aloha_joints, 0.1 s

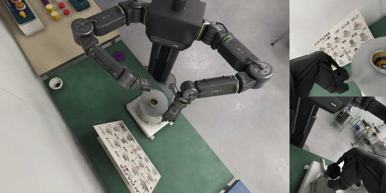R joints 100 37 -101 105 130 -65 -66, 407 -45 1029, 0 0 -100, -55 83 0, 30, tips 12 10 104, 13 68 105, 5 36 62, -9 34 55, -19 34 49. L joints 110 45 -111 116 67 -56 62, 524 114 1029, -1 0 -100, -95 32 1, 31, tips 13 -9 105, 13 -69 105, 5 -37 62, -9 -34 55, -18 -32 50. Torso joints 736. Base. Camera 775 11 1844, -36 -4 -93, -30 95 7
[1.911, 0.784, -1.943, 2.017, 1.172, -0.977, 1.081, 0.38, 0.013, -0.009, 0.105, 0.013, -0.069, 0.105, 0.005, -0.037, 0.062, -0.009, -0.034, 0.055, -0.018, -0.032, 0.050, 1.745, 0.654, -1.756, 1.841, 2.269, -1.142, -1.152, 0.37, 0.012, 0.010, 0.104, 0.013, 0.068, 0.105, 0.005, 0.036, 0.062, -0.009, 0.034, 0.055, -0.019, 0.034, 0.049, 0.736, 0.000, 0.000, 0.000]

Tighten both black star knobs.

[1.932, 0.663, -1.956, 2.026, 1.091, -1.255, 1.596, 0.38, 0.013, -0.010, 0.105, 0.013, -0.069, 0.105, 0.005, -0.036, 0.062, -0.009, -0.034, 0.055, -0.018, -0.032, 0.049, 1.745, 0.652, -1.757, 1.840, 2.268, -1.143, -1.154, 0.37, 0.012, 0.010, 0.104, 0.013, 0.068, 0.105, 0.005, 0.037, 0.062, -0.009, 0.034, 0.055, -0.019, 0.034, 0.049, 0.737, 0.000, 0.000, 0.000]
